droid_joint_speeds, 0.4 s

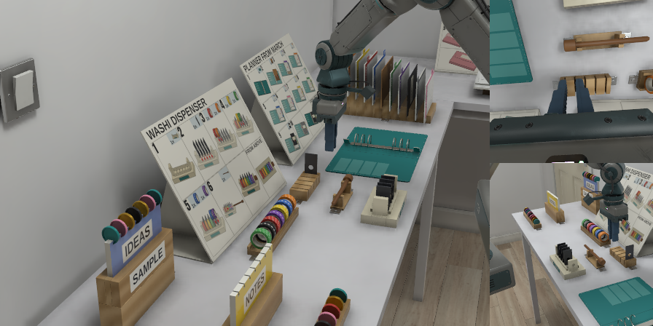R joints -1 35 -37 105 27 49 -38, 505 -223 898, 0 0 -100, 18 98 0, 13. Torso joints 483. Camera 428 1382 1515, 16 -91 -38, -98 -17 -1

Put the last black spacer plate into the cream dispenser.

[0.17, 0.29, 0.09, -0.43, 0.06, 0.14, 0.02, 0.88, 0.000]
